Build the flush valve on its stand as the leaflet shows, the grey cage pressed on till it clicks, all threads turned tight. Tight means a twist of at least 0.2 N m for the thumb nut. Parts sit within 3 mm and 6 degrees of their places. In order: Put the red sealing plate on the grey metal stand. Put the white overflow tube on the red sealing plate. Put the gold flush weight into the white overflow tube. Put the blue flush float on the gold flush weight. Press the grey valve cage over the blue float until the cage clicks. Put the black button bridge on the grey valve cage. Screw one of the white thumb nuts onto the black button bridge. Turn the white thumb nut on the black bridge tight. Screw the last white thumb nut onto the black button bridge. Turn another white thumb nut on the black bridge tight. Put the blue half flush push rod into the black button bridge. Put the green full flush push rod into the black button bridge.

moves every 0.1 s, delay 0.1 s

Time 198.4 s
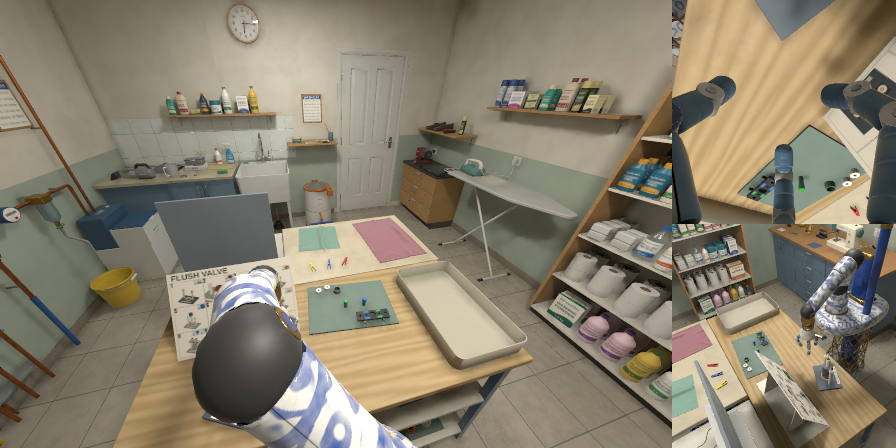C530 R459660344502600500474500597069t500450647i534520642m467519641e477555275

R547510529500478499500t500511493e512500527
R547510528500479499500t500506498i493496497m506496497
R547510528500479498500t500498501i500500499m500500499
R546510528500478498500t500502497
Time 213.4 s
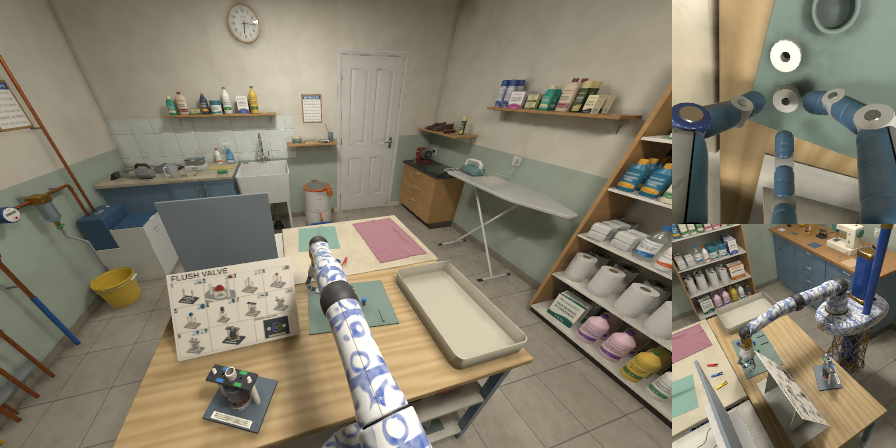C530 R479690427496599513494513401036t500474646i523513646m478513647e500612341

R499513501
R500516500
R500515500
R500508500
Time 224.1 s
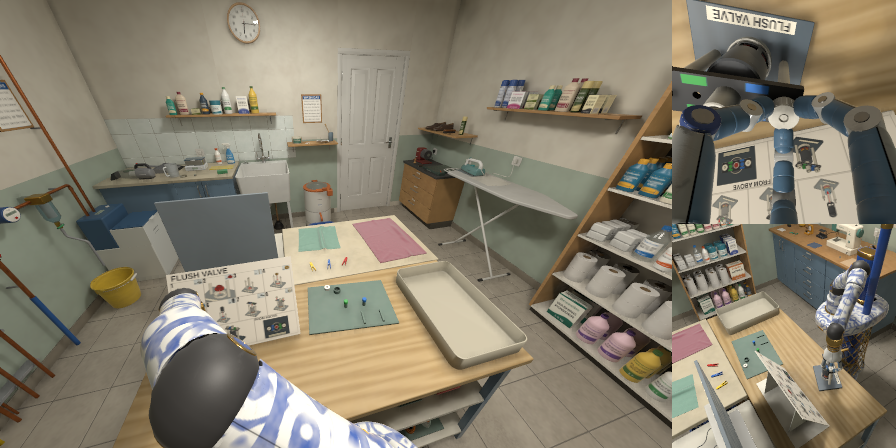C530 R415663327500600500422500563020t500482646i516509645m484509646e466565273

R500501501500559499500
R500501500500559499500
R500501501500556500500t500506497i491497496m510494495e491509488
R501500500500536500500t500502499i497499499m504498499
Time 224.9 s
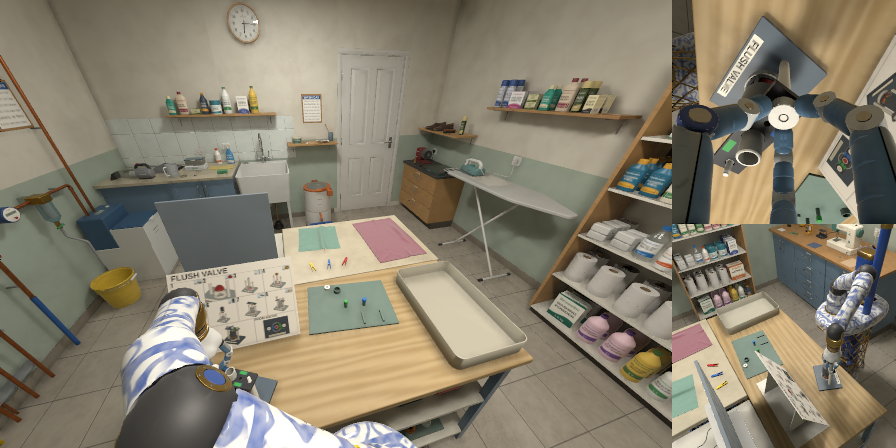C530 R415662327501600500495500600024t500480646i517509645m482510647e461569267

R501497500500440501500t500499500
R500497500500439500500
R500497500500440500500t500499500m498501500
R500498500500441500500i501501501e509493511
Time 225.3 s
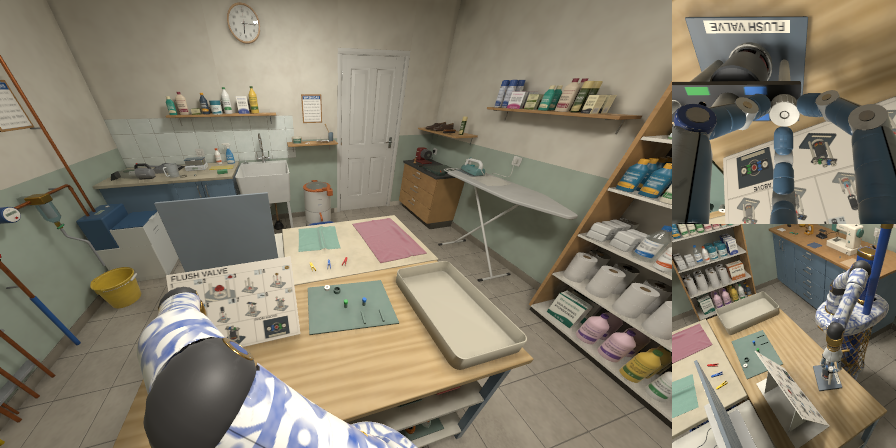C530 R415662327501600500419500559027t500478646i519510645m482510647e465565272

R500499500500441500500t500498501m498501500
R500500500500441500500i501501501m499501500
R501501500500441500500i501501500
R501502500500441500500e507497511
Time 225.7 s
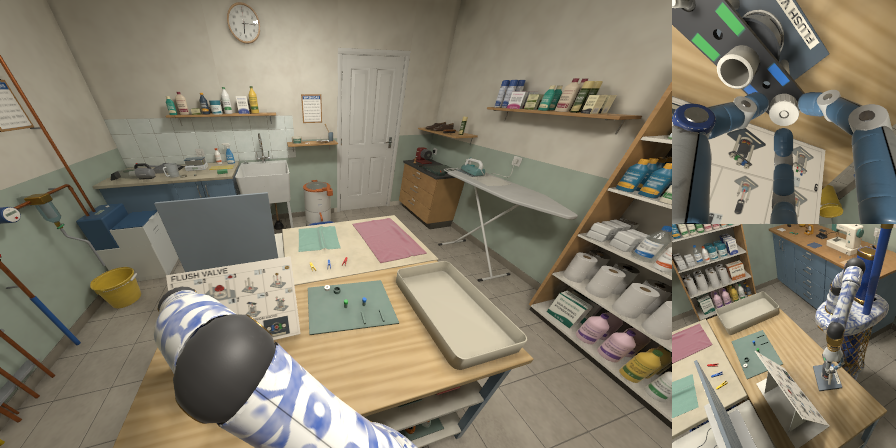C530 R415662327500600500403500474031t500476647i520511646m480511647e469562278

R500502500500440500500t500504500i498499500m503499500
R500502500500440500500t500506500i496498500m504498500
R500502500500444500500t500506500m504498500
R500501499500466500500t500506500i496498500m504497500
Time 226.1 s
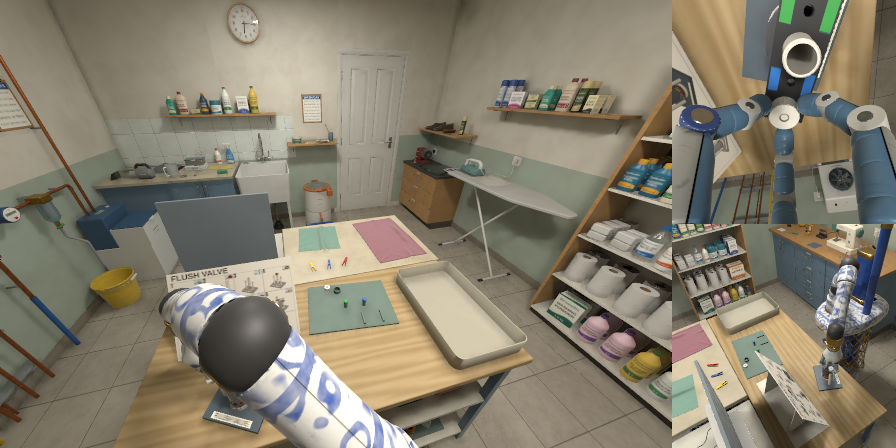C530 R415663327501600500459500409025t500481647i518510646m482511647e472561283

R500501499500492500500t500501499i496498500m501500500
R500501499500523500500t500503498i497498499m504498498e495501492
R500501500500547500500t500508496i493496496m509495495
R500500500500558500500t500512495i488494493m514492493
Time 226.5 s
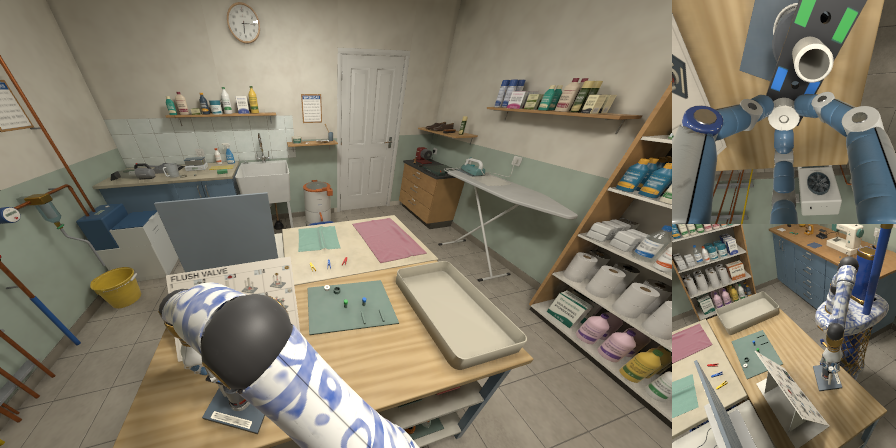C530 R415663327501600500455500411022t500482647i516509647m483510647e473561284

R500500500500560500500t500512495i487494493m514492493
R500500500500560500500e491505485
R500500500500559500500i487494493
R499500500500560500500i486494493m513491493
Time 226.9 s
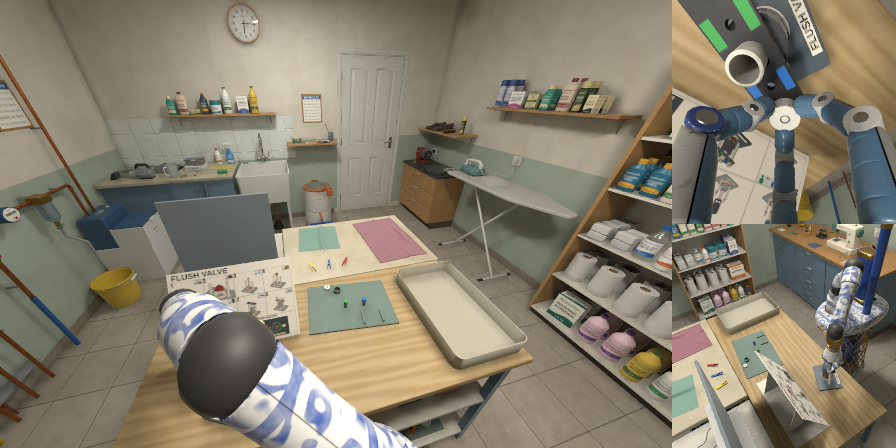C530 R415663327501600500402501479020t500483646i516508646m484510646e469562279

R500500501500560500500
R500500501500560500500e490507485
R500500501500560500500
R500500501500559500500
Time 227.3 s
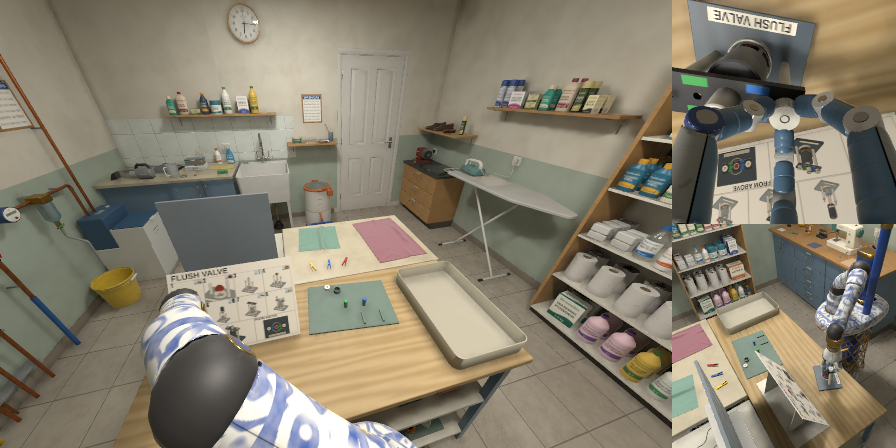C530 R415663327500600500422501563020t500483647i516508646m484509646e465565273

R500500501500559500500
R500501501500560499500e489511486
R500500501500556499500t500508496i489496495m509494495
R500500501501535500500t500503499i496499499m503498499
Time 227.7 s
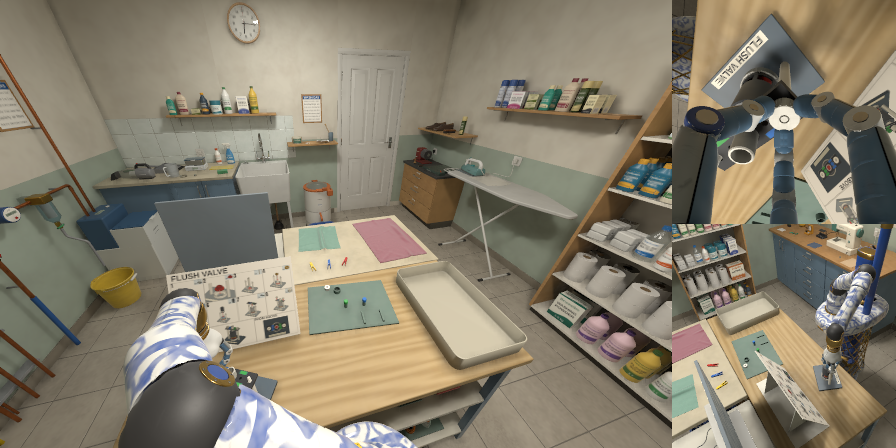C530 R415663327501600500499500600020t500483647i516508646m484509646e461569268

R501500501501513500500t500499500i501500500m500501500
R501500501t500499500m499501500
Rt500499500i502501500m499501500
Rt500498500i502502500m498501500
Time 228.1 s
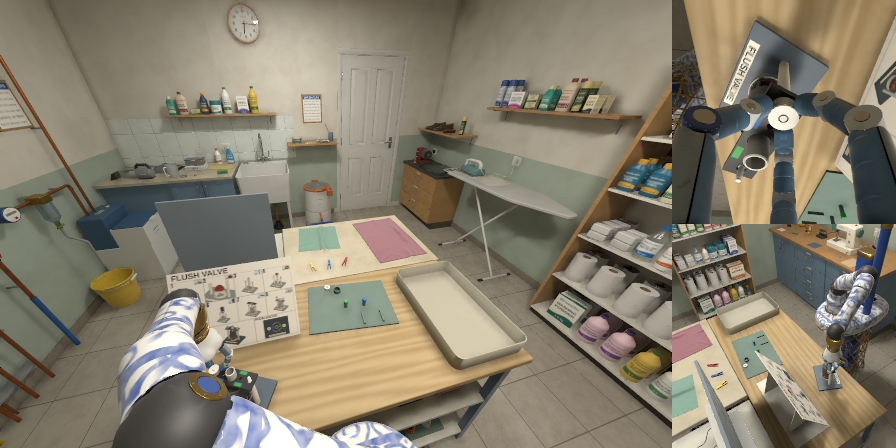C530 R415663327500600500520500598024t500480647i518508646m482510646e460570266

Rt500497500i503503500m497502500
Rt500497499i501501500m498501500
hold
Ri500501500
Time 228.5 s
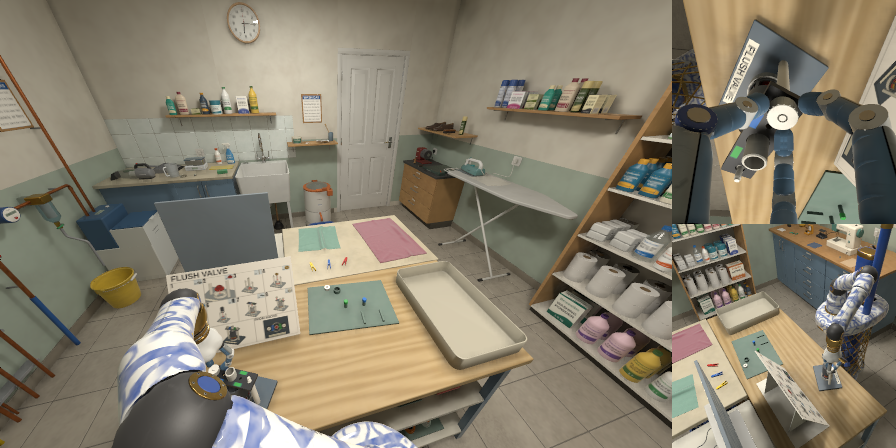C530 R415663327500600500520500598030t500477647i520511646m480511646e460570266

R500500499
Ri501501500
hold
Rm499501500
hold
R500499500500487500500
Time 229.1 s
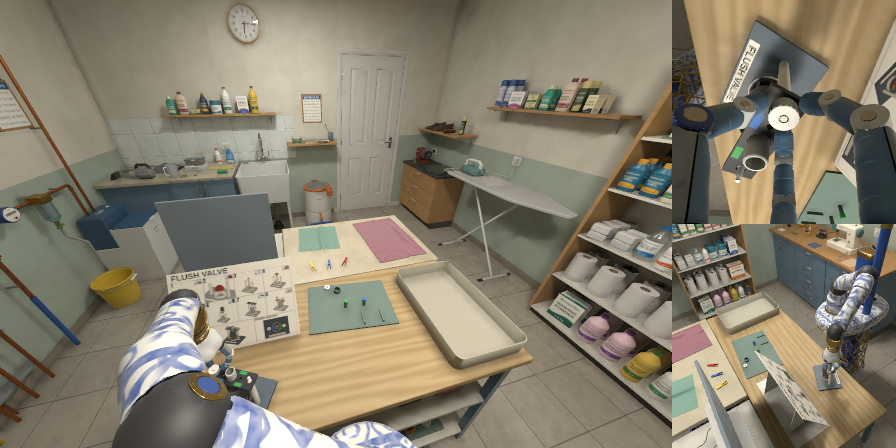C530 R415663327500600500520500598031t500476646i521512646m480512646e460570266

R500498500499463501500
R500497500499446501500e509491511
R501497500500441500500
R500497500501441500500
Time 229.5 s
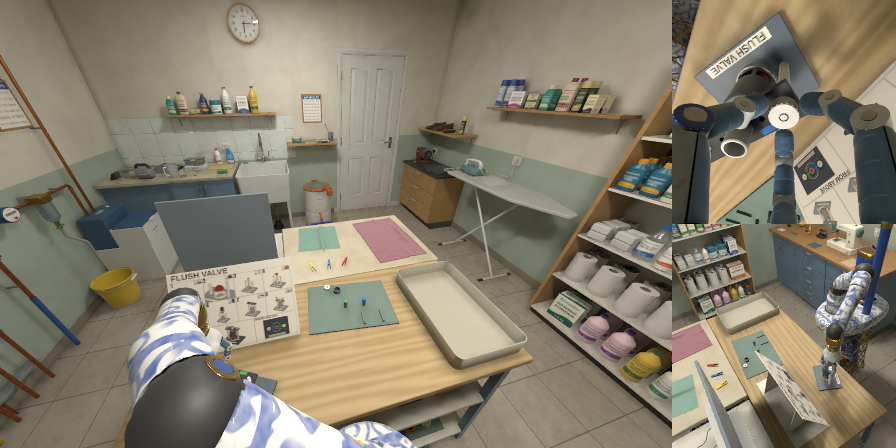C530 R415662327500600500463500593032t500476646i521512646m479512647e462568269

R500497500500440501500
R500497500500441500500e509492512
R500498500500440500500
R500500499500440500500
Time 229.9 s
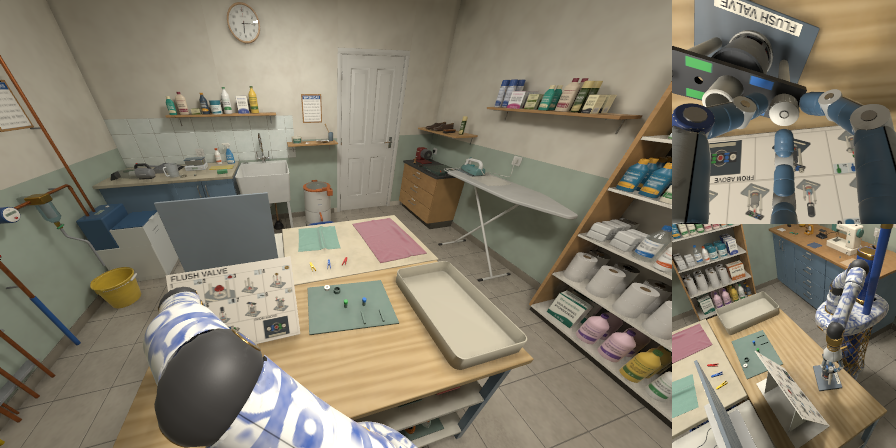C530 R415662327500600500404500530032t500476646i521512646m479512647e467564274

R501501500500440500500e508496511
R500501500500441500500
R500502499500441500500
R501503500500441501500t500504500i496498500m504497500
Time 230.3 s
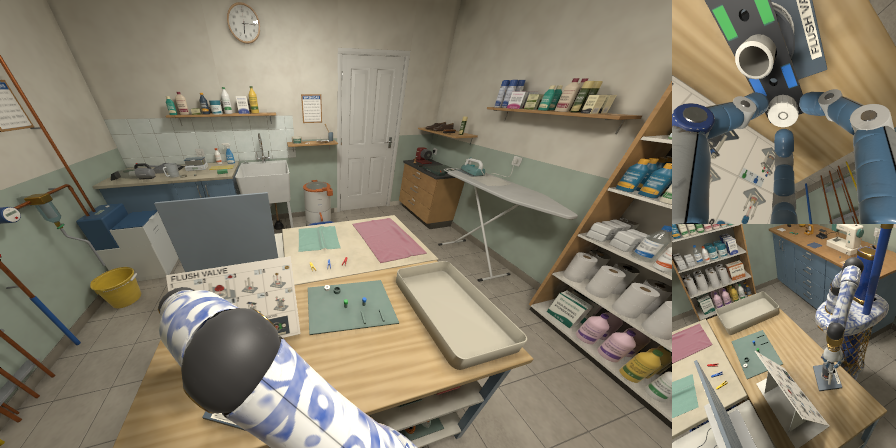C530 R415662327501600500417500444032t500476646i521512646m479512647e470562280

R501502500500441501500e507498511
R500501500501454500500t500504500i496498500m504498500
R500501500501478500500t500504500i496498500m504498500
R500501500500508500500t500499500i496498500m505498500
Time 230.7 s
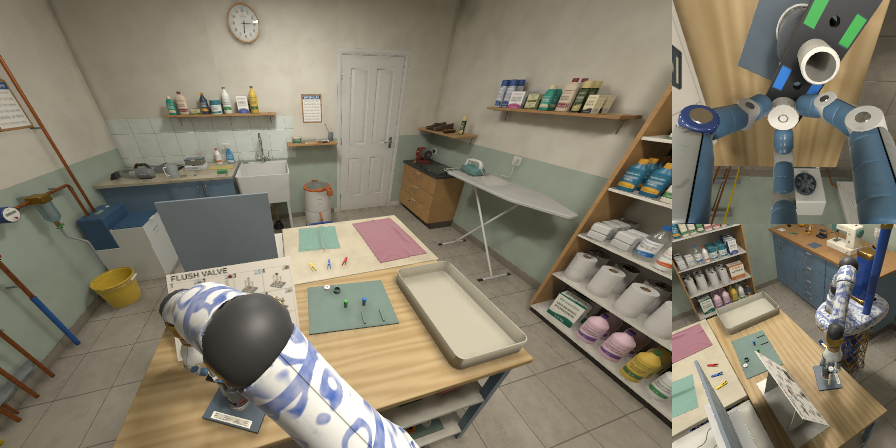C530 R415663327500600500476500403024t500480647i517510646m483510647e473561284

R500500499499537500500t500502499i497498498m504498498
R500501500499554500500t500506497i492495495m508495495
R500500500500559500500t500512495i488494493m511491493e491503487
R500500500500560500500t500512495i488494494m511490493
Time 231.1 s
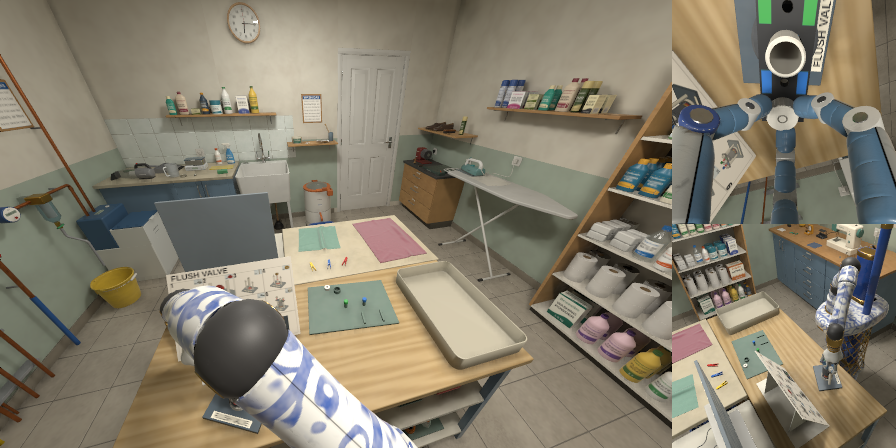C530 R415663327500600500428500431021t500481646i515508646m485511646e472561282

R500500500500560500500
R501500501499560500500e490506486
R501500501499559500500m510489493
R501500500500560499500
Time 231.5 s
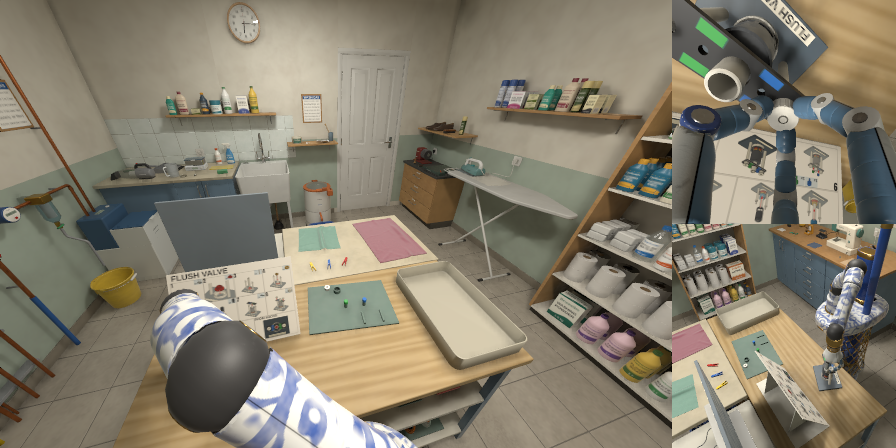C530 R415664327500600500401500513020t500482646i515509646m485511646e468563277

R501500500500560499500
R501500500500560500500e490508487
R501500500500560500500m509488493
R501500500500560500500
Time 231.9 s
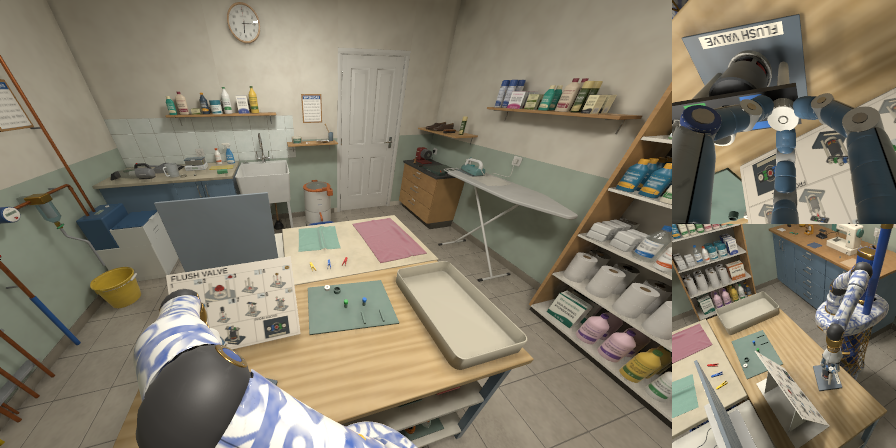C530 R415663327500600500448500585020t500482646i515509646m485510646e464566271

R501500500499560500500e490511488
R501500500499546500500t500505498i494497497m505494497
R501500500500522499500t500501500i499500500m500501500
R501499500500492499500t500499500i501500500m500501500
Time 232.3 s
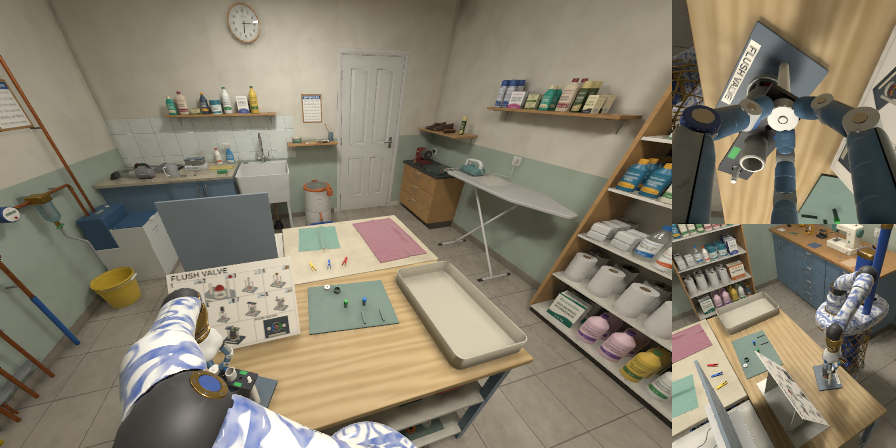C530 R415663327500600500519501598021t500481646i515509646m485510646e460570266

R501498499500463500500t500499500i501501500m499501500
R501497500500446501500t500498500i502501500m498500500
R500496500501441501500t500498500m498501500e510490510
R500497499501440500500i501499499e509491510
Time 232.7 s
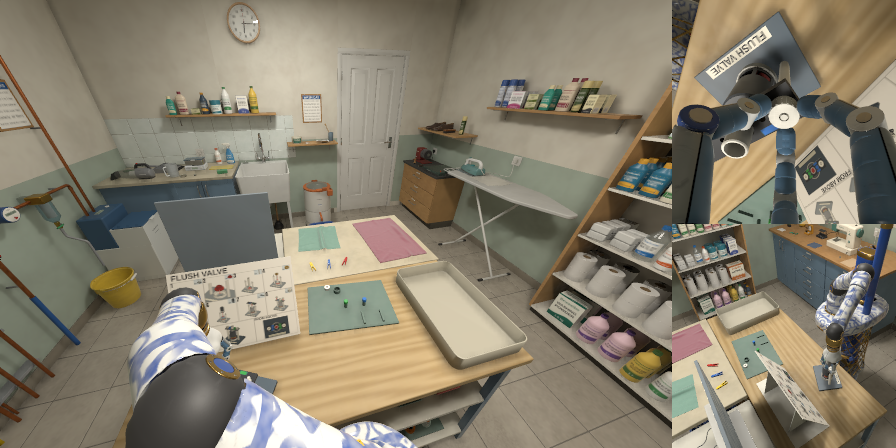C530 R415662327500600500464500593026t500479647i518511646m483512646e462568269

R500497499500439500500i501500500
R500497500500440500500t500499500i502501500m499500500
R500499501500440500500m499500500e508494511
R500500500500440500500t500499500m498500501
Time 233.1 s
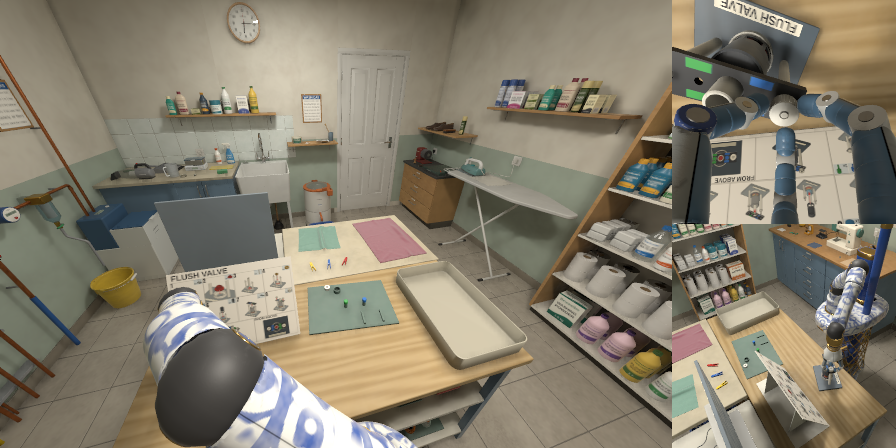C530 R415662327500600500405500530028t500477647i519511646m482512646e467564274

R500501499500440500500
R501501500500440501500i501500500
R500502500500440500500e507497511
R500503500500441500500t500505500i497498501m505496500
